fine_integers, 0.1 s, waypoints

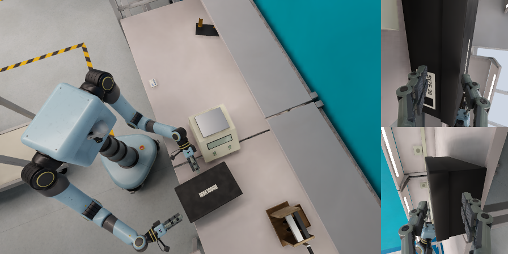R 636 -187 902, 56 80 -22, -13 -18 -98, 57. L 622 74 902, 73 -57 -38, 29 -24 93, 57. Camera 649 -56 2103, -13 28 -95, 92 40 -1
63563,-18705,90159,-17280,5532,-4350,5745,62187,7350,90164,18124,8629,5952,5705

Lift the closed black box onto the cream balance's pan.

64058,-17853,90159,-17285,5527,-4356,5741,62803,6942,90364,18205,8626,5845,5703
